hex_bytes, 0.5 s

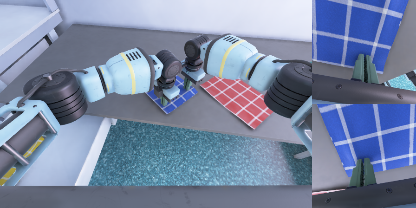R 149 494 454, 0 100 0, -61 0 79, 4. L 36 496 364, -1 100 1, 60 1 -80, 3. Base. Head 0 54. Camera 1266, 0 81 58, 100 0 0

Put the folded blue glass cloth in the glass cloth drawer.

7FF801837800800800EFA7FE7FE839800800800F04800800800800800
